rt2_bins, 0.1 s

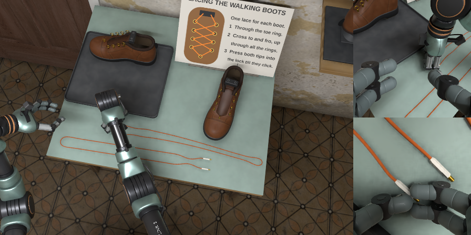R 662 -58 758, 0 1 -100, -59 81 1, 0, tips 0 -8 128, 12 6 130, -12 5 129. L 638 117 979, 38 -70 -60, -87 -50 3, 36, tips 0 27 146, 12 -26 146, -12 -26 146. Base. Camera 129 -224 2144, 36 -5 -93, -11 -99 1

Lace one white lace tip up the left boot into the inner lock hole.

0 128 128 130 128 128 128 255 128 128 128 128 127 128 128 127 128 128 128 128 128 128 128 183 128 128 128 128 128 128 128 128 128 128 128 128
